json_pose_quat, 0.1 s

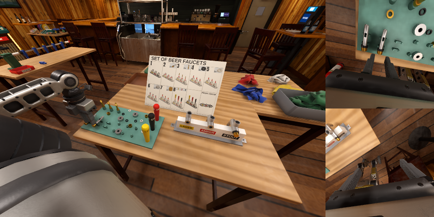R 377 -281 310, 0 0 -100, 0 -100 0, 110. L 196 529 70, -4 -2 -100, 30 -95 1, 29. Base. Head 34 42. Camera 109 47 461, 61 42 -67, 57 -82 0
{"right": {"position": [0.377, -0.281, 0.310], "rotation": [0.000, -1.000, 0.000, 0.001], "gripper": 0.110}, "left": {"position": [0.196, 0.529, 0.070], "rotation": [0.007, 0.988, 0.151, -0.023], "gripper": 0.029}, "base": [0.000, 0.000, 0.000], "head": [0.602, 0.735]}

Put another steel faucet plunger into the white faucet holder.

{"right": {"position": [0.377, -0.281, 0.311]}, "left": {"position": [0.196, 0.530, 0.066], "rotation": [0.005, 0.988, 0.151, -0.022]}, "head": [0.600, 0.733]}
